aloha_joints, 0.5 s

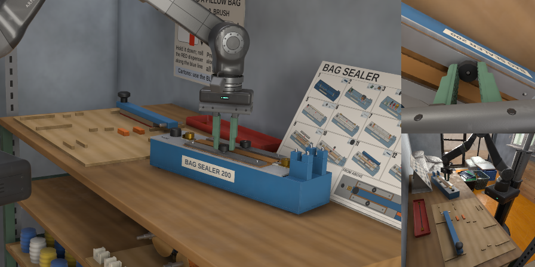R joints 37 49 74 0 57 -68, 477 -397 100, 0 0 -100, -51 86 0, 23. Torso joints 523. Base. Camera -607 -1275 461, 73 64 -24, 67 -75 4
[0.648, 0.860, 1.283, 0.002, 0.992, -1.186, 0.21, 0.523, 0.000, 0.000, 0.000]

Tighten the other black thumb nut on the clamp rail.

[0.647, 0.861, 1.282, -0.003, 0.995, -0.072, 0.00, 0.523, 0.000, 0.000, 0.000]
